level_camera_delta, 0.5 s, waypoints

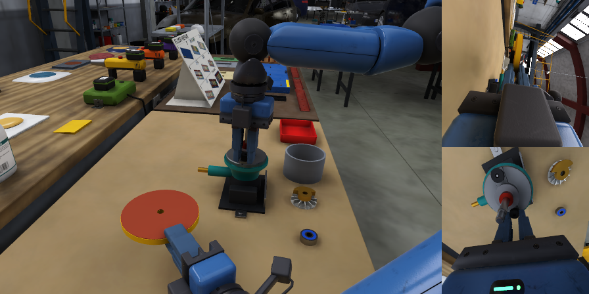R 53 295 558, 0 100 0, 94 0 -33, 18. L -60 321 342, -51 0 86, 0 -100 0, 10. Base. Camera 416, 1 44 90, 100 -1 0

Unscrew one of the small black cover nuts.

R509499501500398500515 L500499500500500500490 B500500500
